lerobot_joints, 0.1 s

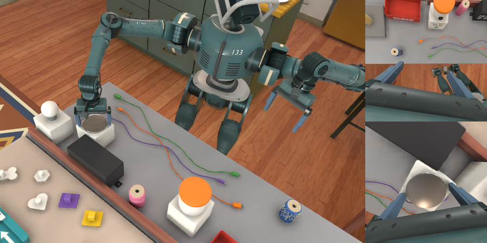R joints 109 50 -124 77 -73 75 -12, 531 -371 115, -1 0 -100, 54 -84 -1, 110. L joints 146 66 -110 108 -64 98 18, 395 303 381, 24 -12 -96, -42 -91 1, 110. Torso joints 379. Base. Camera 1220 214 1097, -65 -20 -73, -40 91 12
{"right_j1.pos": 108.6, "right_j2.pos": 49.9, "right_j3.pos": -124.0, "right_j4.pos": 76.5, "right_j5.pos": -73.0, "right_j6.pos": 74.9, "right_j7.pos": -11.8, "right_grip.pos": 100, "left_j1.pos": 145.8, "left_j2.pos": 66.1, "left_j3.pos": -110.4, "left_j4.pos": 107.8, "left_j5.pos": -63.8, "left_j6.pos": 97.6, "left_j7.pos": 17.9, "left_grip.pos": 100, "t1.pos": 378.9, "forward.pos": 0.0, "left.pos": 0.0, "turn_left.pos": 0.0}

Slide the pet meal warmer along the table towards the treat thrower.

{"right_j1.pos": 107.1, "right_j2.pos": 49.7, "right_j3.pos": -124.0, "right_j4.pos": 76.0, "right_j5.pos": -73.3, "right_j6.pos": 73.6, "right_j7.pos": -12.0, "right_grip.pos": 100, "left_j1.pos": 145.6, "left_j2.pos": 65.8, "left_j3.pos": -110.5, "left_j4.pos": 107.5, "left_j5.pos": -63.8, "left_j6.pos": 97.5, "left_j7.pos": 17.9, "left_grip.pos": 100, "t1.pos": 378.9, "forward.pos": -0.1, "left.pos": -0.1, "turn_left.pos": 0.0}
